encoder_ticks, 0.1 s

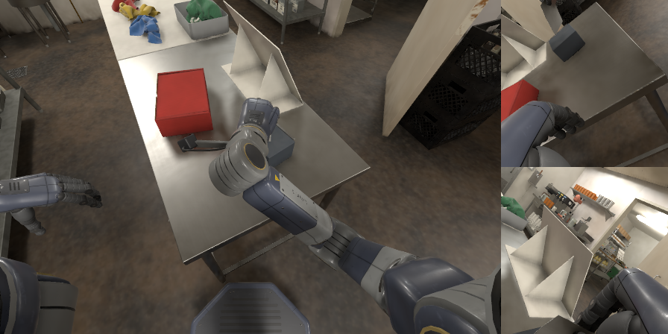R joints -14 35 -42 110 -40 -101 48, 493 -9 222, 52 -11 -85, 83 -17 53, 0, tips 14 39 124, 19 49 125, 4 51 126, -12 47 121, -27 49 110. L joints 103 49 -56 106 90 -111 -58, 291 395 149, 0 0 -100, -57 82 0, 96, tips 15 11 123, 21 -104 124, 4 -104 126, -12 -104 122, -28 -103 103. Torso joints 514. Base. Head 0 55. Camera 104 1 605, 57 0 -82, 0 -100 0
1890,2445,1568,3303,1598,904,2592,0,14,39,124,19,49,125,4,51,126,-12,47,121,-27,49,110,3222,2607,1407,3257,3077,783,1386,96,15,11,123,21,-104,124,4,-104,126,-12,-104,122,-28,-103,103,514,0,0,2048,2049,2675

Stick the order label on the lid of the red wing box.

1890,2446,1568,3301,1598,904,2592,0,15,53,119,20,40,122,4,47,124,-12,47,121,-27,49,110,3221,2607,1406,3256,3076,783,1386,96,15,10,124,21,-105,125,4,-104,125,-12,-105,122,-28,-104,103,514,-21,57,1989,2049,2674
